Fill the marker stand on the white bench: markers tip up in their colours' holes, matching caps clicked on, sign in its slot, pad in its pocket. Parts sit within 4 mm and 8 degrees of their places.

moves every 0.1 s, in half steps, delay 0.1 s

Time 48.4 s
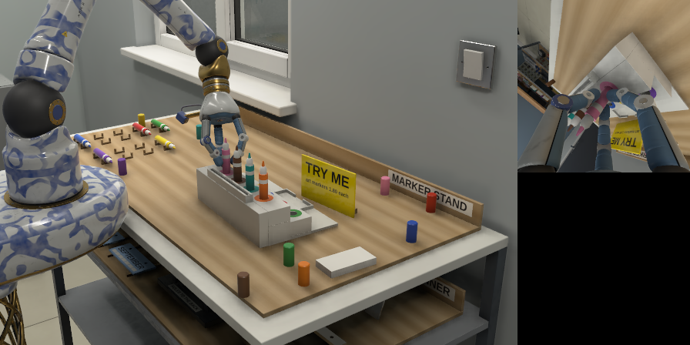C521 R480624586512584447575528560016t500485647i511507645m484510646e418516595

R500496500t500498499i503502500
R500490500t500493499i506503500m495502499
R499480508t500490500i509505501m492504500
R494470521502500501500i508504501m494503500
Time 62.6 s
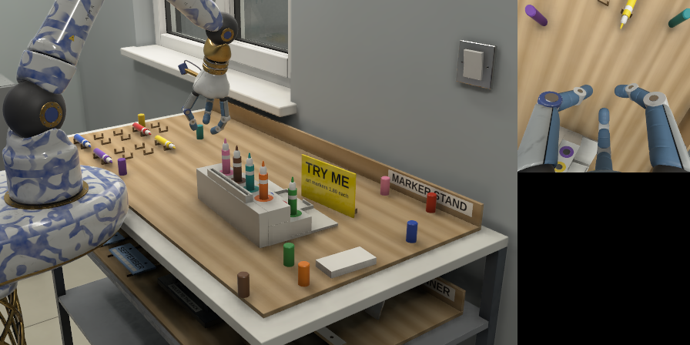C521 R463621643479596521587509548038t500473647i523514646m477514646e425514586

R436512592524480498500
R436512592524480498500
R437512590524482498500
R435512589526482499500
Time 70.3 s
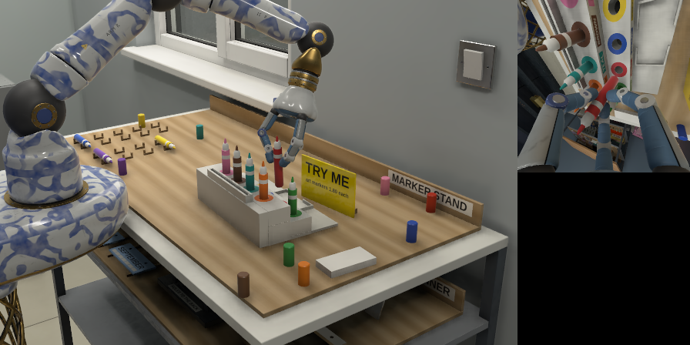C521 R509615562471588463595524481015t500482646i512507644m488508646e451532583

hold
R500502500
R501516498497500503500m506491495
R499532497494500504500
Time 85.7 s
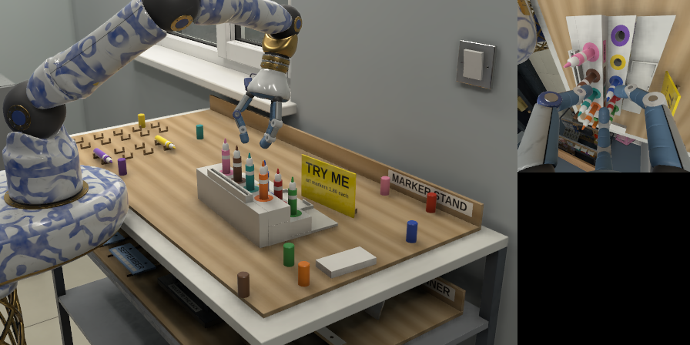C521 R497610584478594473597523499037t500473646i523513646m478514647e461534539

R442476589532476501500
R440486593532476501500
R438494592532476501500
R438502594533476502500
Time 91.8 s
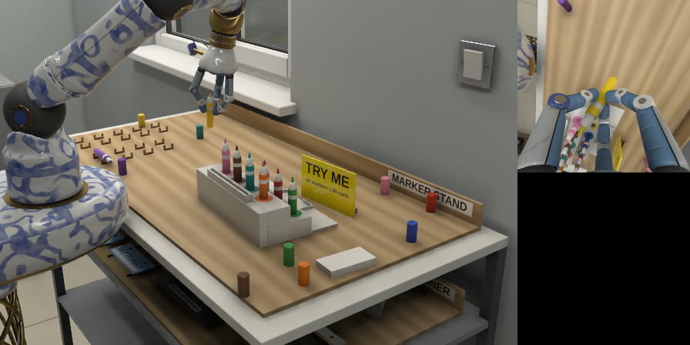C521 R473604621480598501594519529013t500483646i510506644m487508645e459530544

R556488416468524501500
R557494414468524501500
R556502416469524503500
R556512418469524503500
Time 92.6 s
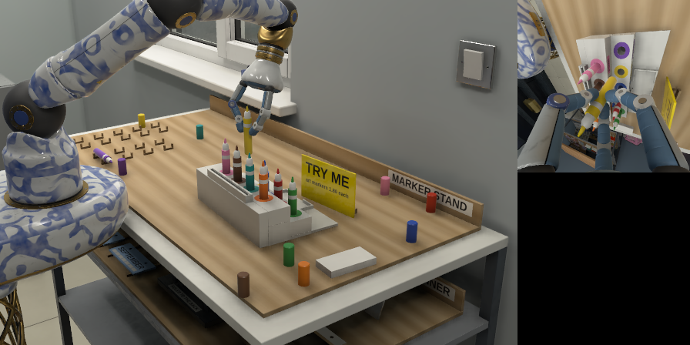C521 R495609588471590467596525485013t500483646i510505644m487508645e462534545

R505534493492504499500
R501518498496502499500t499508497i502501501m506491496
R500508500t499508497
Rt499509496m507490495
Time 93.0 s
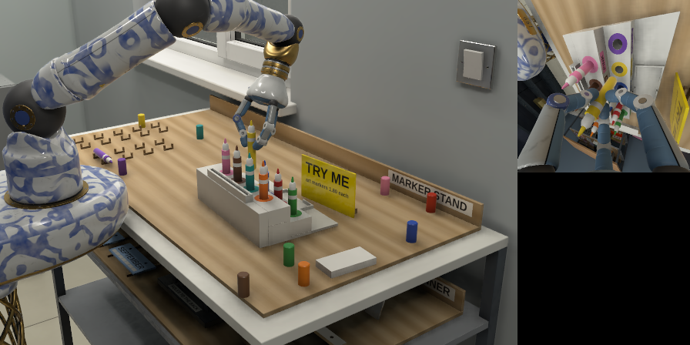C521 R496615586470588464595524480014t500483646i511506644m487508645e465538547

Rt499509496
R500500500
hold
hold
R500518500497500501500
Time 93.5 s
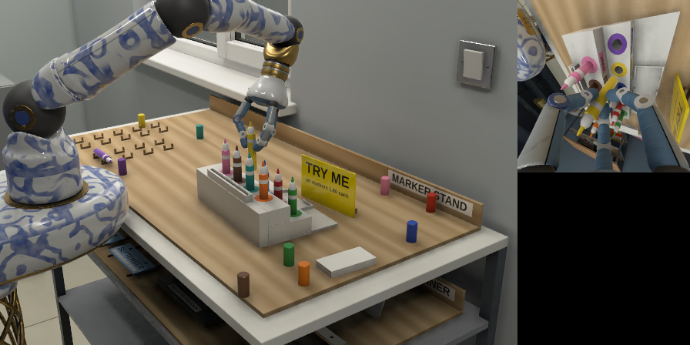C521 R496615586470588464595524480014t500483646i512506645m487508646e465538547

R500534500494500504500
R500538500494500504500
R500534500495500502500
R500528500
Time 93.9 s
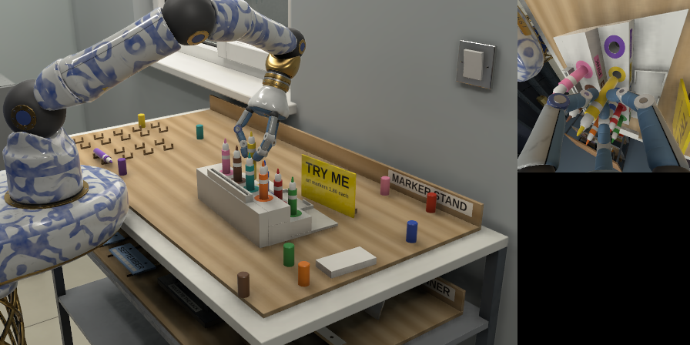C521 R496623586468586460594525479014t500483646i512506645m487508646e468543550

R500522500
R500522500
R500526500
R502530501
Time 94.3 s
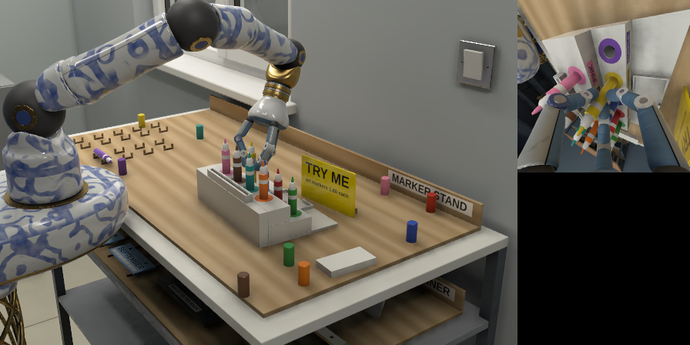C521 R496627586468586460594525479014t500483646i512506645m487508646e469545550

R500528500
R500518500
hold
hold
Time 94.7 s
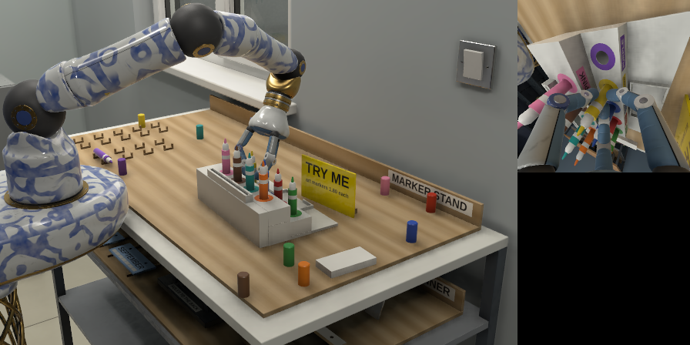C521 R496632586468586460594525479014t500483646i512506645m487508646e470548550

hold
R500502500t500505498m504495497
R500506500t500499500m501500500
R500506500i501501500m499500500
Rt500498500i502501500m498500500
R498496499t500498500i503502500m497500500
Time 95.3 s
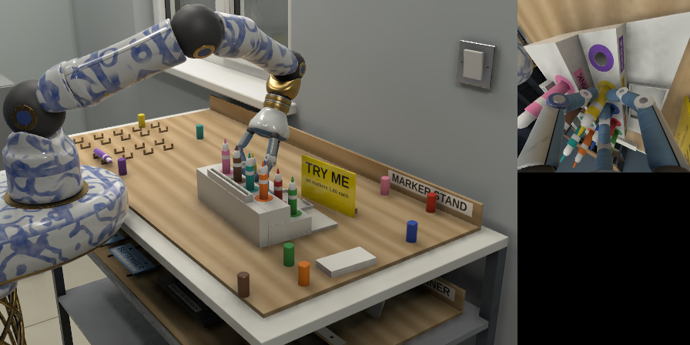C521 R496633586468586460595525479016t500481646i512506645m487509646e470548550

R500490500t500498500i503502500m497501500
R506478507t500493500i508505501m493504500
R511466517502498501500i508505501m493504500
R505450532508494501500i507504501
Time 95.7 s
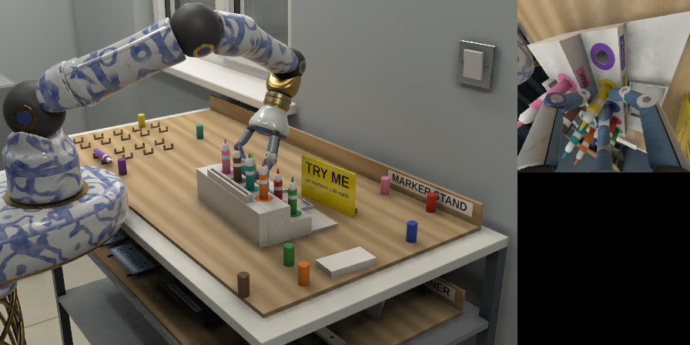C521 R496631587468586460595525479024t500478646i516509645m483510646e470548551

R495438543517488500500
R472440554524482498500m498501501
R446452561529478498500
R428466563530476498500
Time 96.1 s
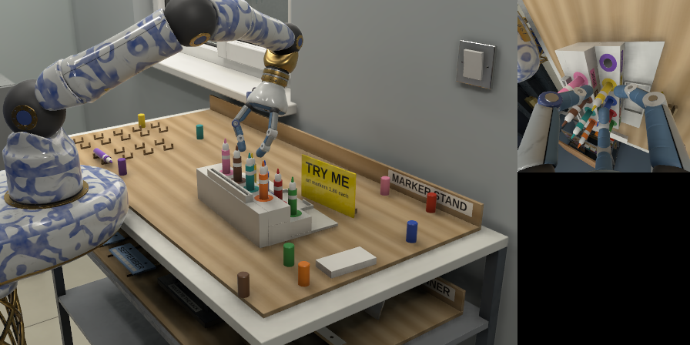C521 R495620596472590467596527490036t500473646i523513646m477513646e467542551

R421476558532476499500
R415484556532476499500
R412490555532476501500
R412494553532478501500
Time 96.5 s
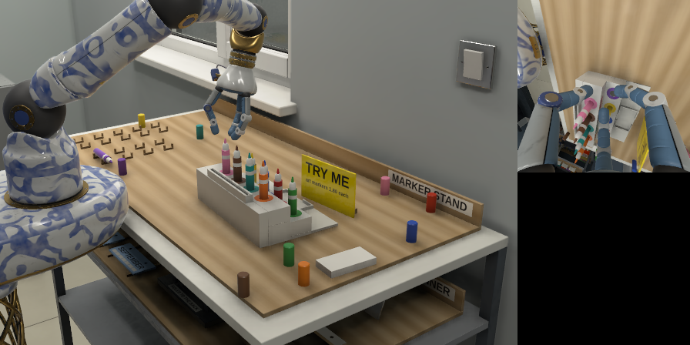C521 R479614609478596484596524513037t500473646i523513646m477514647e461533546

R410498552532478501500
R409500550532478499500e489488479
R409502550534476500500e492492482
R409504550534476500500
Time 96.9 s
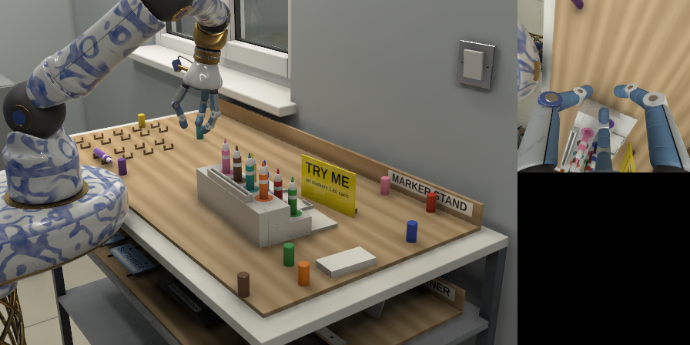C521 R460613621480598502592518534037t500473646i523513646m476514647e458530542

R410506548532476501500
R410508548532476501500
R410510548534476500500
R410514548534476500500
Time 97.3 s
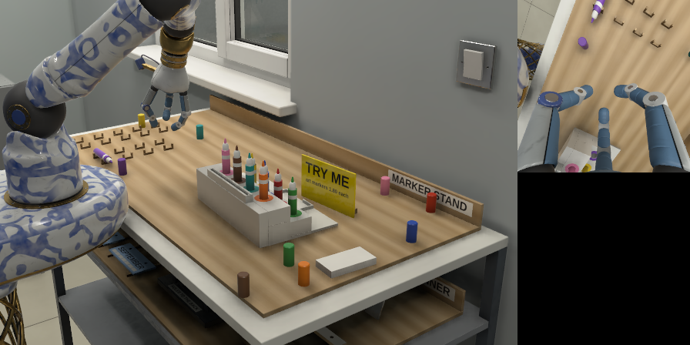C521 R440614631479596521584507554037t500473646i523513646m476514647e458530540

R410516548533476502500e506506524
R412520549532476501500
R412524549532476499500
R414530547534476500500
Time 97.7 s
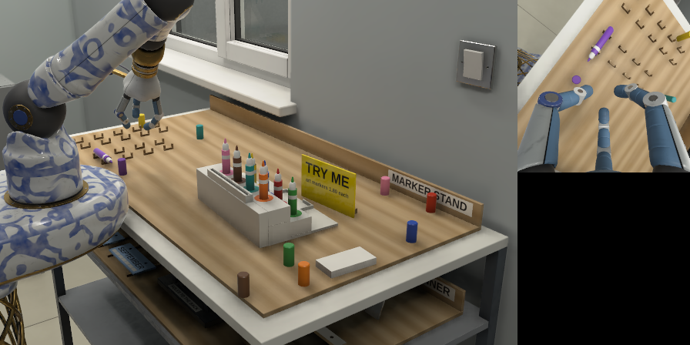C521 R421617642474589538573492567037t500473646i523513646m476514647e459530546

R420536545532478501500
R438536535525482501500
R458536523519486501500
R466538511515488501500e390424592
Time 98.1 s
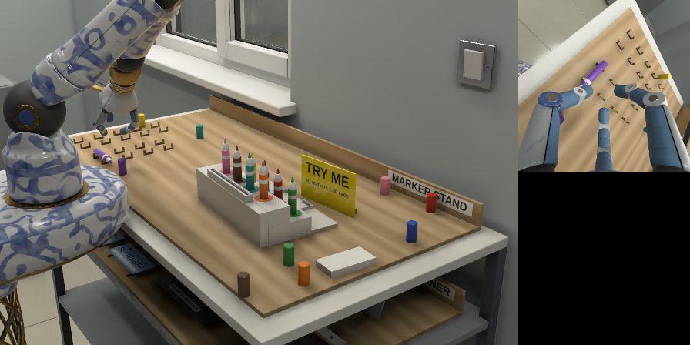C521 R405624652468579551562477575037t500473646i523513646m476514647e455527560

R470530512515490501500e377432596
R477526517517490500500e420472577
R490536511515492499500e473510562
R498536506510494497500
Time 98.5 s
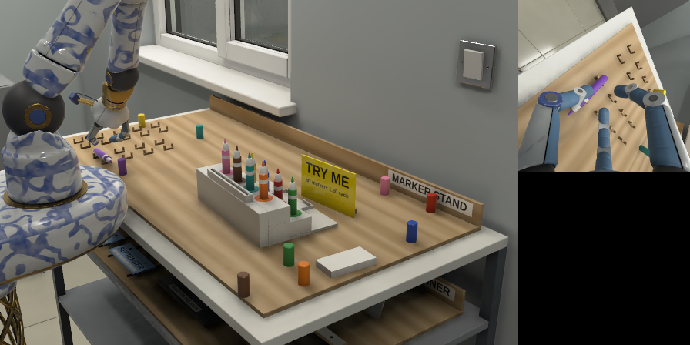C521 R397631655462573557555469577037t500473646i523513646m476514647e436516578

R497524501505498498500
R498510499
R501504498
hold
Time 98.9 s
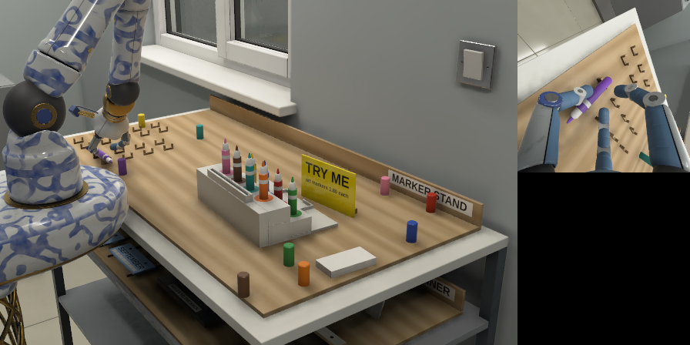C521 R397636655461571559553464577037t500473646i523513646m476514647e435519585

hold
hold
R500512500t500503500i498499500m503498499
R500524500500498500500t500505500i497498500m505497499
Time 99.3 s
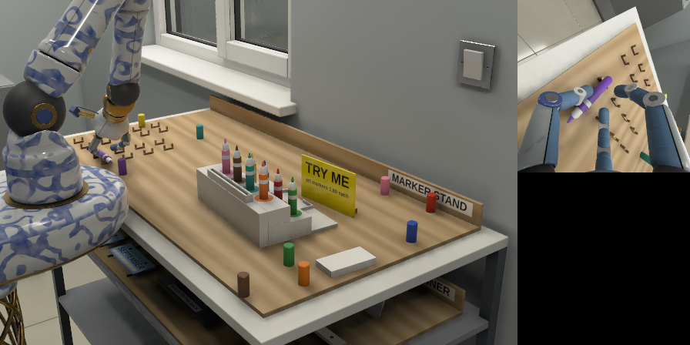C521 R397637655462571559553464577037t500473646i523513646m477514647e435519585

R499530502m504497500
R500530500t500505500i497498500m504498500
R500522500t500504500i497498500m503498500
R500514500t500505500i496498500m504498500
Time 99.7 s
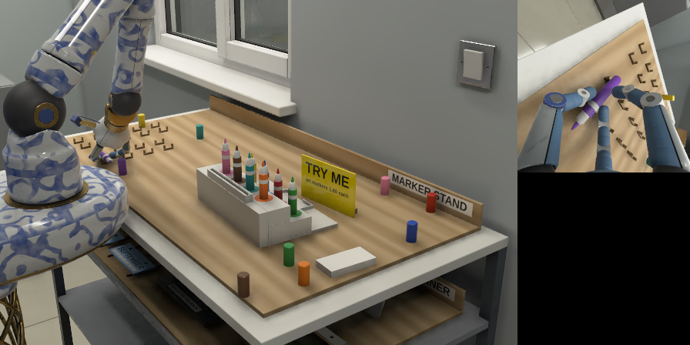C521 R397644656461571559552465577026t500479647i519511646m482511646e436524591

R503506499t500499500m504498500
Ri496498500m504498500
Rt500498500i501500500m504497500
Rm504497500
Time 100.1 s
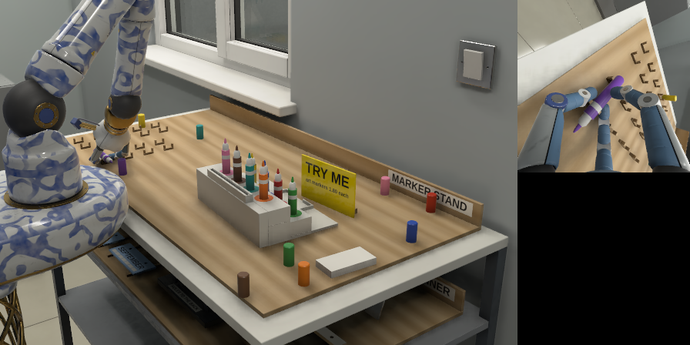C521 R397644655461571559553464577023t500479646i518510647m485509647e436524591

Rt500502500i497499499m502498499
Rt500506498i491496497m507496496
R502502501t500510496i486493494m511493493
R502500501t500511495i485492493m513492492
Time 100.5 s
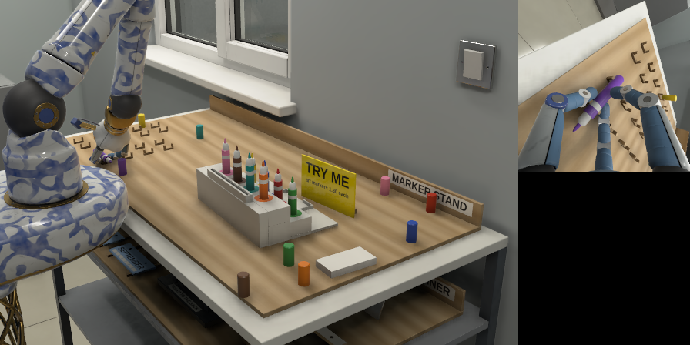C521 R397644656461570559553464577020t500481646i517509646m487508646e436524591

R503490499498500499500m512492493
R503474497496502500500t500509496
R508452495489508500500i489494495m512493493e496464447
R512438490483512500500t500507497i496498498m509493494e502460424
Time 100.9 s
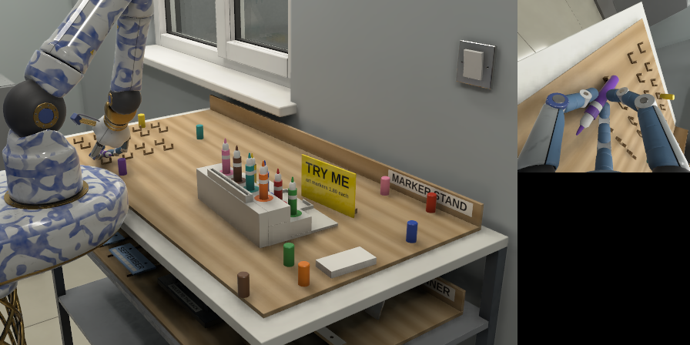C521 R398639655462572558555467577012t500482646i509505643m490508645e436520586

R517442483480512501500t500506497i502501501m505493496e533480410
R525452479478514501500t500507497i502500501m505491496
R539452480480516501500t500509496i499498499m506490495
R554444475478520501500t500510496i496497498m507489494
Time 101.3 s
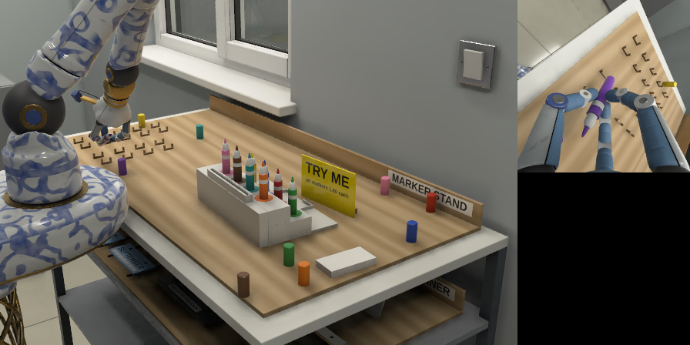C521 R402629652468580551562477575013t500482646i511506644m490509645e443519571

R562442465474520501500m507488494
R563448457471522502500i497498499
R568454455469522503500t500510495m507488494
R572460454469522503500
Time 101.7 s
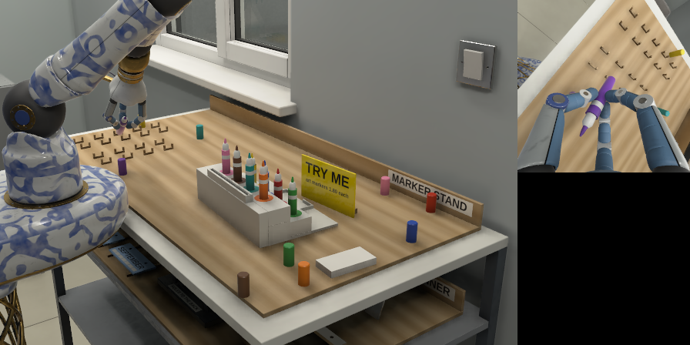C521 R416617644474588540574491566012t500482646i510505644m489508645e458529550

R573466452469522503500e490490464
R575470453470524502500i499499499m507487493
R577470454468524501500
R577474454468524501500
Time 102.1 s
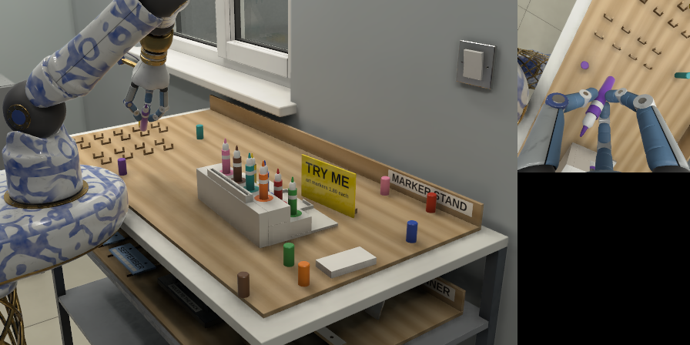C521 R433610633479595524585506553012t500482646i510505644m489507645e457528541

R577476454470522502500
R579478452470522502500i500499500
R580480451468524501500
R581482453468524501500
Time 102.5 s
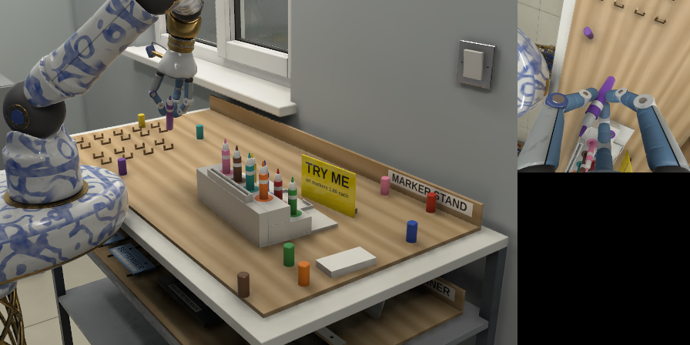C521 R450605622480598506592517535012t500482646i510505644m489507645e456527538

R581486453468524501500
R581490453468524501500
R581494453470522502500
R584502452470522502500t499511495i501499501
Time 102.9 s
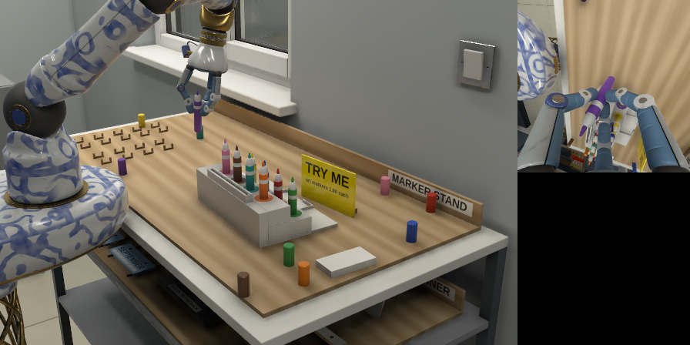C521 R470602610477596486596524511013t500481646i510505644m489507645e457528543

R584510452468524499500
R578528456468524499500e523526542
R567546463470522500500e523530549
R547552477475516499500
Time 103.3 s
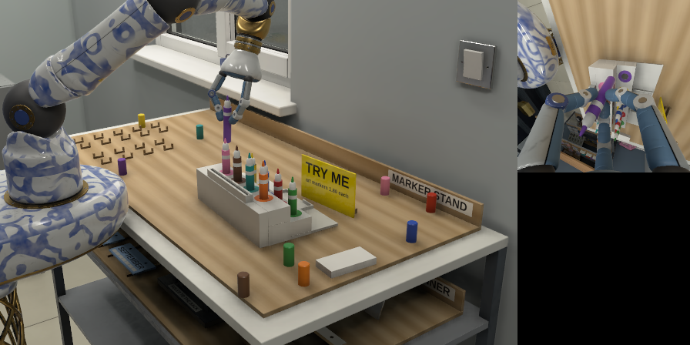C521 R484606600473592471596526490013t500482646i512505645m489507645e461532548

R523550489484510498500
R507536498492504499500
R502520501496502499500t499509496i502500500m505489495
R502508501t499507497i502501501m503491497
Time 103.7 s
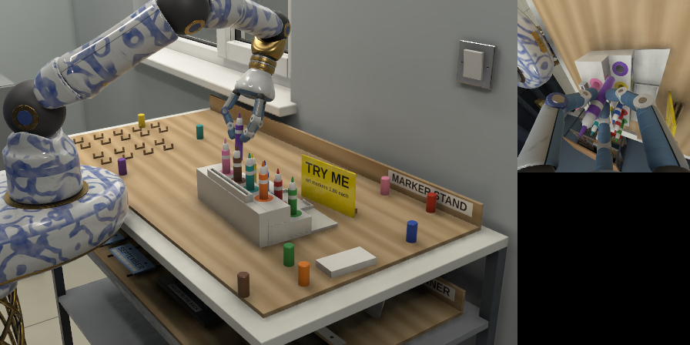C521 R489615598470588464595524481013t500482646i512505645m489507645e465538554

Rt499508496
Rt500506497i496500498m503494497
Rt500505498i497501498m502495498
hold
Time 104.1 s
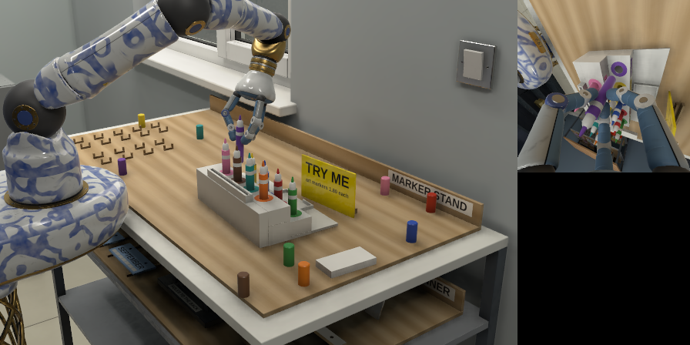C521 R489615598471588463595524481014t500482646i512506645m488508646e465539554

Ri501500500m503493497
Ri500499500m503495498
hold
R500502500i499500500
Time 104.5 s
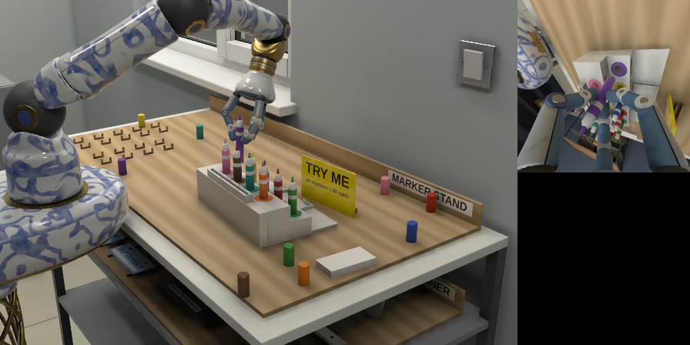C521 R489615598471588463595524481014t500481646i511506644m488508646e465539554

R498516499501500498500
R498530499500500496500
R499536497500500496500
R500534500501500496500
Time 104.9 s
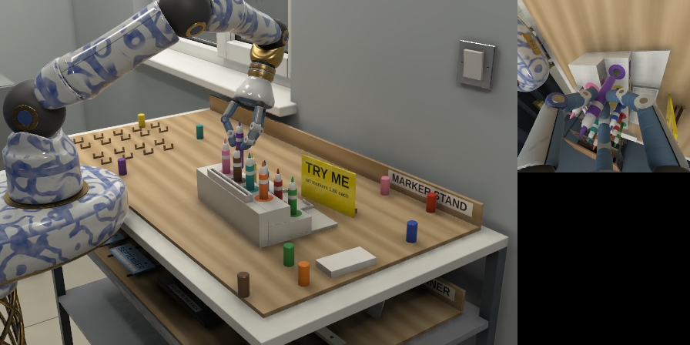C521 R489620598472589463596522480014t500482646i511506644m488508646e465539554

R500528500
R500522500
R500524500
R500526500
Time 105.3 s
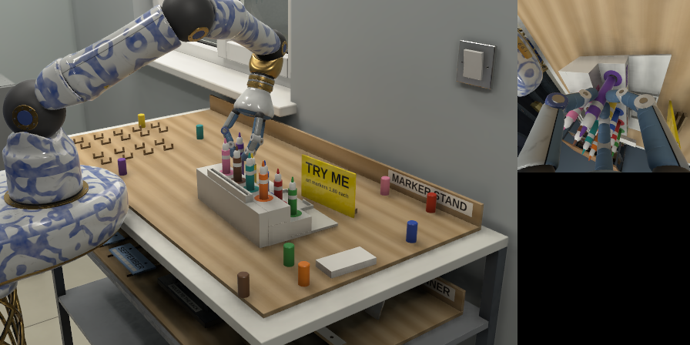C521 R489627598473589464596521481014t500482646i511506644m488508646e467542554

R500528500i501500500m502494498
R500528500t500506497i499499499m503493497
R500520500t500505498m503494498
Ri499500500m502495498
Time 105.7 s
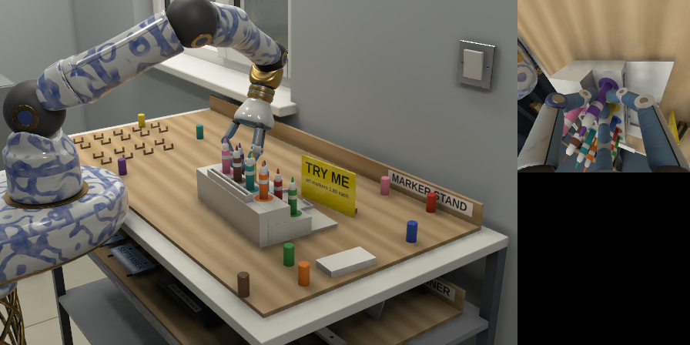C521 R489632598473589464596521481014t500482646i511506644m488508646e468544554

Rm503493497
Rt500506497i498499499m504492496
Rt500505498m504494497
R500502500t500502499i499500499m502498499
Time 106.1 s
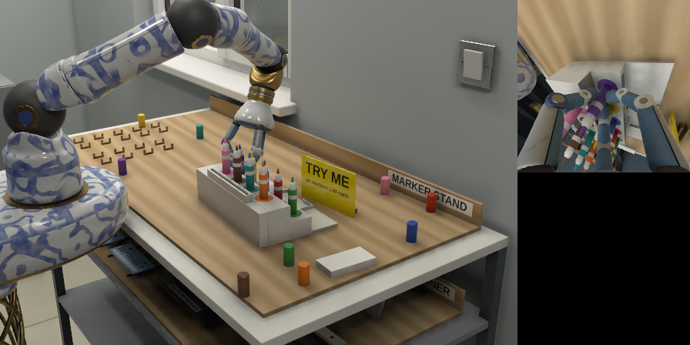C521 R489632598473589464596521481014t500482646i510506644m488508646e468545554

R500506500t500499500i501500500m500501500
R500506500t500499500i502501500m499501500
Rt500498500i503501501m498501500
R500496500t500498500i503502501m497501500
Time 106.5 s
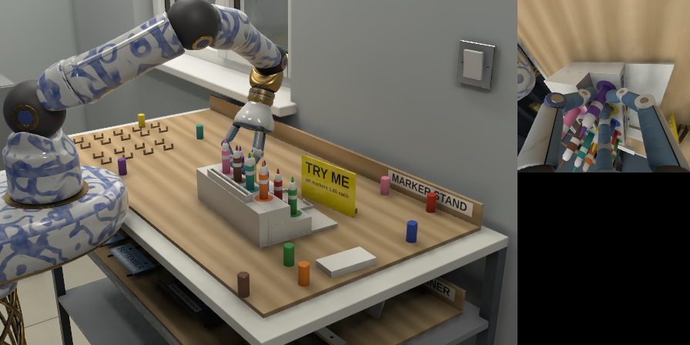C521 R489633598473589464596521481016t500480646i511506643m487509646e469545554

R500492500t500495500i506504501m494503500
R504480506t500494501i509505502m492504501
R508466514i508505502m493503501
R507456534i506503502
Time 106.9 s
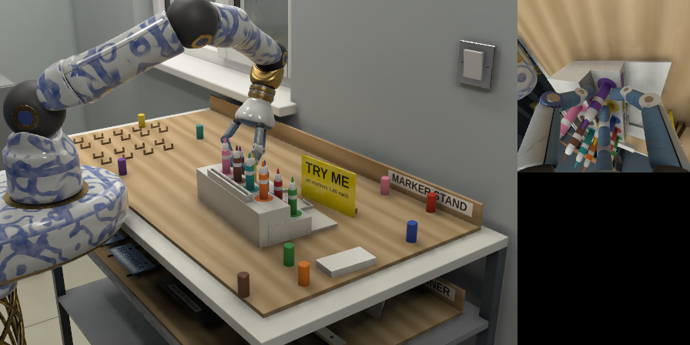C521 R490630599473589464596521481030t500475646i518511645m481512646e468545555

R503452556i504502501m497501500
R491460582501500498500
R479474597
R468486603507504494500
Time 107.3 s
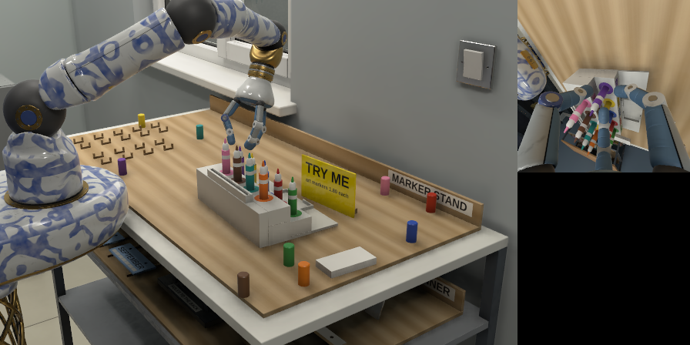C521 R489621612474590464596520481037t500473647i523513646m477514647e467544563

R466494605512508490500
R462498603516512487500
R462502603517512487500
R462504603517512487500
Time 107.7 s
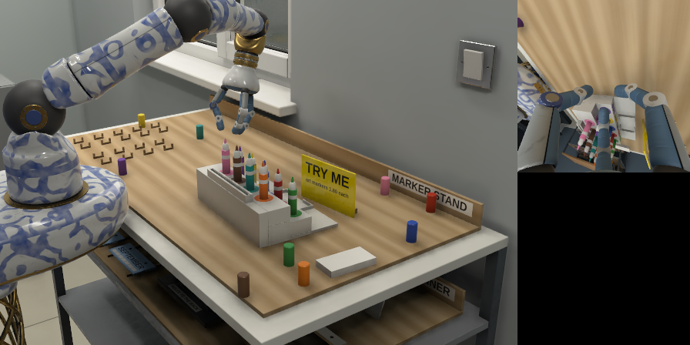C521 R481620635479594473596515476037t500473647i523513646m477514646e464546576

R460506603517512487500
R460510603516512487500
R460510603516510487500
R460512603518510485500
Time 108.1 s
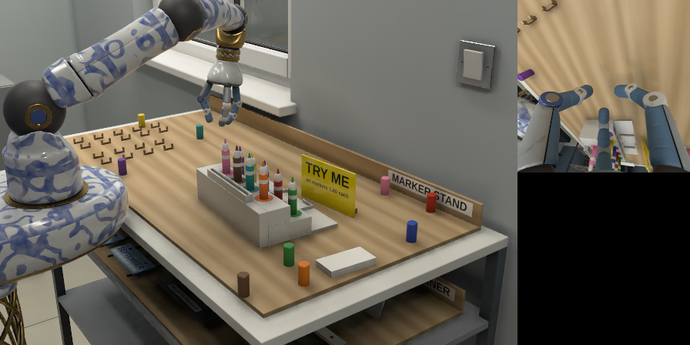C521 R473622657486598485595509469037t500473647i523513646m477514646e460547587

R460514603518512485500
R461516601517512487500
R460518603517512487500
R461522601518512485500
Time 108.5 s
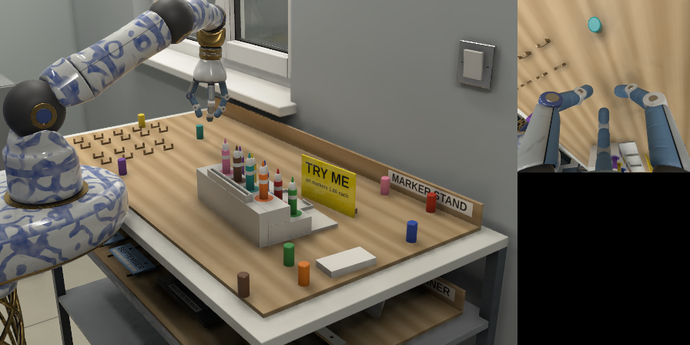C521 R464625679494600498593505462037t500473647i523513646m477514646e453551599

R462526597518510485500
R472528577515508488500
R481528551509506493500
R494524523506502496500
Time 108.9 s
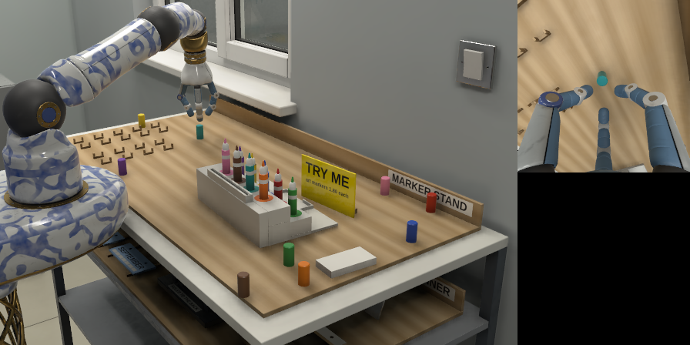C521 R457631697503600508590501456037t500473647i523513646m477514646e444557611

R499516508
R502508501
hold
hold
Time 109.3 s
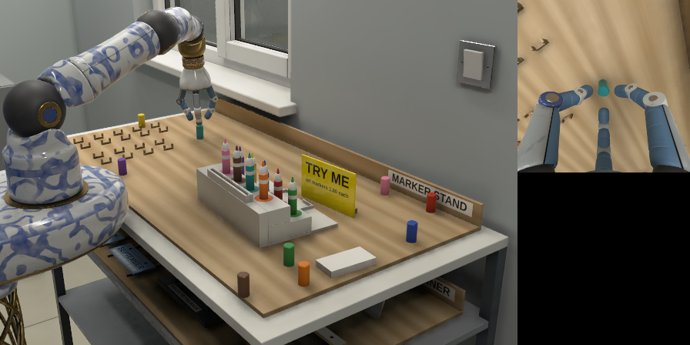C521 R456634699504599509590501456037t500473647i523513646m477514646e443559613

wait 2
R500512500t500505500i496498500m504497500
R499526502
R500532504500502500500t500506500i496498500
R501532503t500506500i496498500m504498500
